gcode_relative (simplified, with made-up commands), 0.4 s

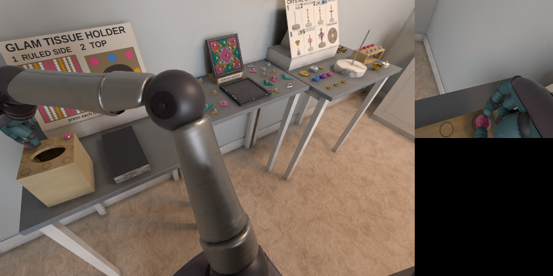R 612 321 153, 0 0 -100, 80 61 1, 8, tips 18 30 107, 18 62 108, 6 44 65, -10 43 57, -22 41 52. Base. Camera 11 111 578, 59 -38 -71, -54 -84 0

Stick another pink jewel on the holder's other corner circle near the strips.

G91 G1 X0.9 Y0.8 Z-6.8 A0.0 B0.0 C0.0 S0.0
